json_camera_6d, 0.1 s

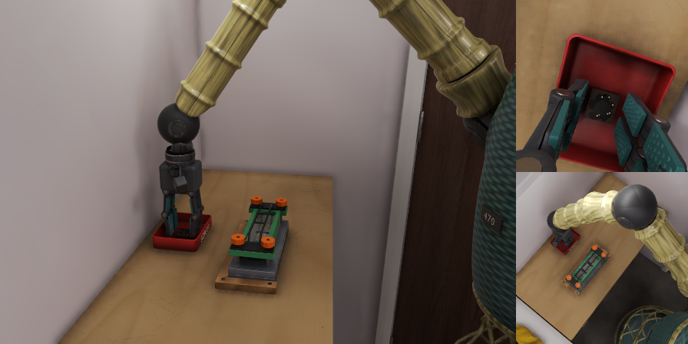R -167 118 1010, -1 94 34, -99 -6 13, 42. Camera 1364, 1 -94 -34
{"arm": {"position": [-0.167, 0.118, 1.010], "rotation": [-0.147, 0.332, -0.932, -0.989, -0.061, 0.135], "gripper": 0.042}}

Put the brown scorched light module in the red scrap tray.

{"arm": {"position": [-0.159, 0.078, 0.996], "rotation": [-0.146, 0.333, -0.932, -0.989, -0.062, 0.133], "gripper": 0.047}}
